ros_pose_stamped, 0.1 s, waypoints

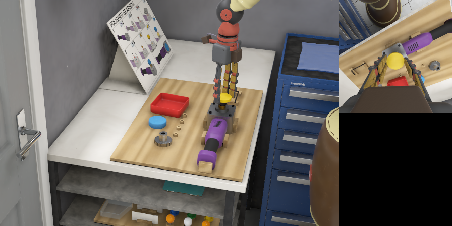R 504 -87 134, 0 0 -100, 47 88 0, 54. Base. Camera 385 1549 943, 15 -87 -48, -98 -19 2
pose: {position: {x: 0.5039, y: -0.0868, z: 0.1342}, orientation: {x: 0.242, y: 0.970, z: -0.001, w: 0.001}}
gripper: {position: 0.0536}
base: {forward: 0.0000, left: 0.0000, turn_left: 0.000}

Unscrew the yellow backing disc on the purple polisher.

pose: {position: {x: 0.5041, y: -0.0868, z: 0.1340}, orientation: {x: 0.241, y: 0.971, z: -0.001, w: 0.001}}
gripper: {position: 0.0657}
base: {forward: 0.0004, left: -0.0001, turn_left: 0.000}
